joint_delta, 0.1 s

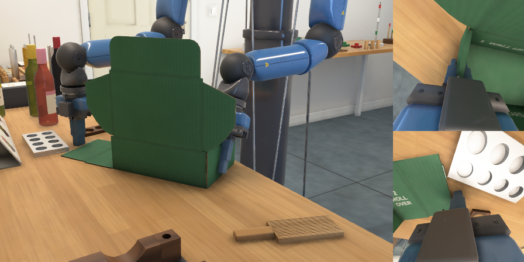R joints 18 6 83 0 -89 -20, 450 -340 12, 0 0 -100, 3 -100 0, 0. L joints -25 -4 93 -13 -65 30, 474 81 26, 45 1 -89, 4 -100 0, 14. Torso joints 771. Base. Camera 1227 413 371, -85 -43 -30, -46 89 0

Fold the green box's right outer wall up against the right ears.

R489499499501501512501 L501500483491524507496 T499 B500500500
